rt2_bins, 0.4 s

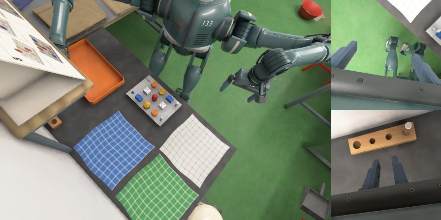R 589 -445 81, 46 -21 -87, -42 -91 0, 25. L 356 270 237, 0 0 -100, 0 -100 0, 110. Base. Camera 769 12 800, -39 2 -92, -33 93 16

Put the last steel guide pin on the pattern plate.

0 144 84 125 128 128 125 198 128 128 128 128 128 128 0 128 128 128
